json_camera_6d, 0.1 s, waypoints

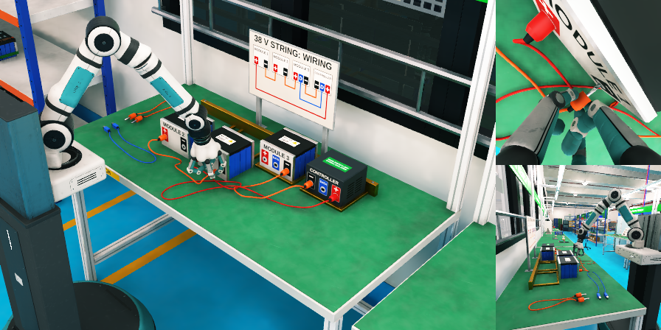R -128 22 2424, 17 72 67, 66 42 -62, 18, tips 0 -13 150, -18 8 92, 9 17 146, -9 17 146, -26 -8 108. Base. Camera 1394, 1 -84 -54
{"arm": {"position": [-0.128, 0.022, 2.424], "rotation": [0.729, -0.553, 0.404, 0.663, 0.422, -0.618], "gripper": 0.018, "thumb": [0.000, -0.013, 0.150], "index": [-0.018, 0.008, 0.092], "middle": [0.009, 0.017, 0.146], "ring": [-0.009, 0.017, 0.146], "little": [-0.026, -0.008, 0.108]}, "base": [0.000, 0.000, 0.000]}

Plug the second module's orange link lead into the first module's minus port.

{"arm": {"position": [-0.121, 0.018, 2.431], "rotation": [0.724, -0.557, 0.407, 0.668, 0.419, -0.614], "gripper": 0.004, "thumb": [0.000, 0.012, 0.134], "index": [-0.018, 0.008, 0.092], "middle": [0.002, 0.002, 0.136], "ring": [-0.002, 0.001, 0.136], "little": [-0.026, -0.008, 0.109]}, "base": [0.000, 0.000, 0.000]}
